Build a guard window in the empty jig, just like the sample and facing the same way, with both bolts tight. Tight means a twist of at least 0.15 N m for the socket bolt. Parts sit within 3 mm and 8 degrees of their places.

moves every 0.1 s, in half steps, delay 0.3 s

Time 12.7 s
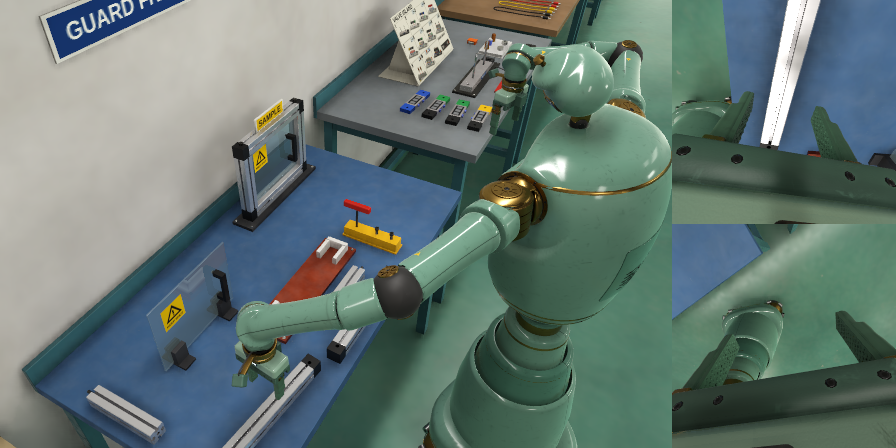C541 R626732628501600499572500569110e697673623 L456774423500600499419501559066e521686417

L496572502499500502500
L497564500
L498550499
L498532499
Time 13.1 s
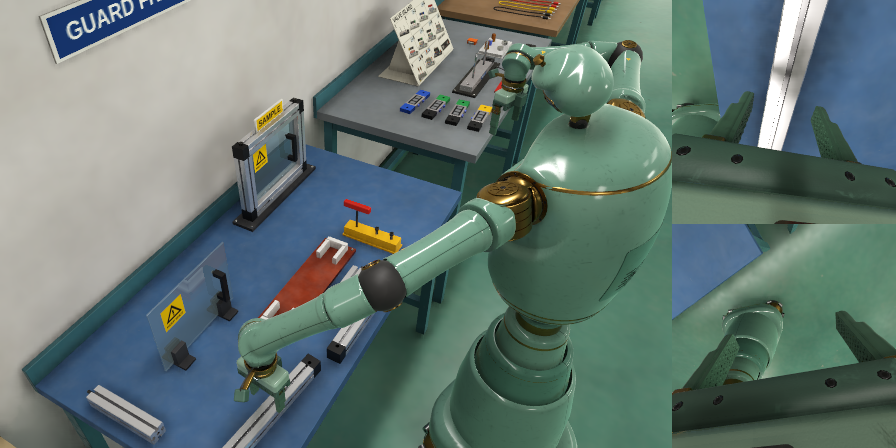C541 R626732628501600499572500569110e697673623 L456790424500600499419501559066e515692426

L500518500
hold
hold
hold
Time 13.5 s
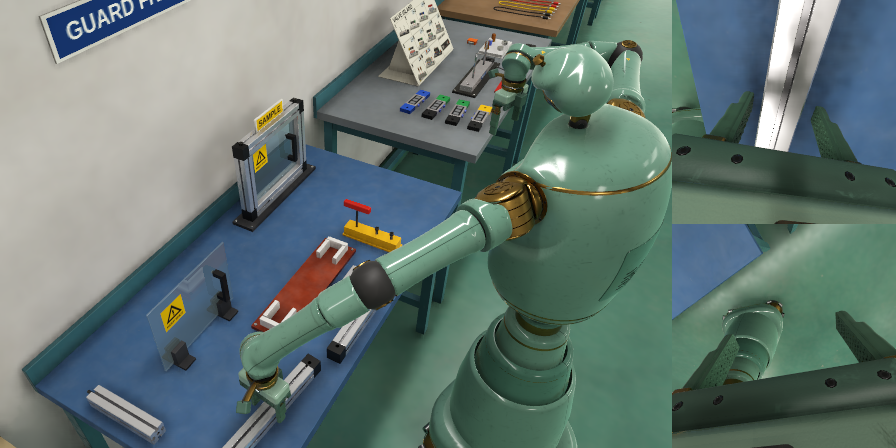C541 R626732628501600499572500569110e697673623 L456798423500600499419501559066e513699431

hold
L500500500502500501460
L500500500502500501460
L501500498500500500460
L500500500500500500490
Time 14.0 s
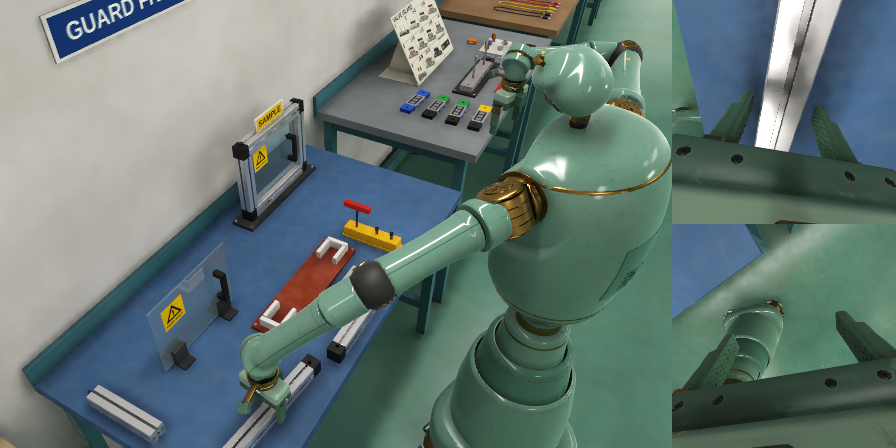C541 R626732628501600499572500569110e697673623 L456798423500600499419501559064e513699431

L500498500500500500490
L500494500500500500490
L500488500
L503472500
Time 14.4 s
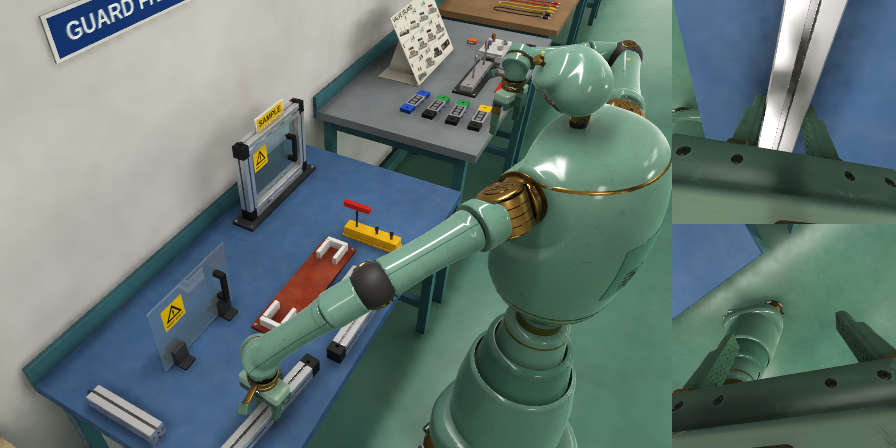C541 R626732628501600499572500569110e697673623 L456798423500600499419500559040e513699431

L503456500
L503440500
L503438500
L503452500
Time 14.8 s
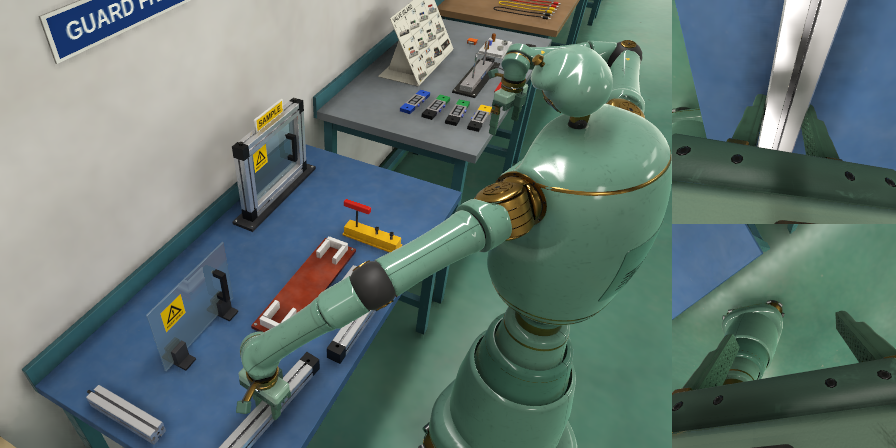C541 R626732628501600499572500569110e697673623 L456795423500600499419501559040e514694428

L502468501
L500482500
hold
hold
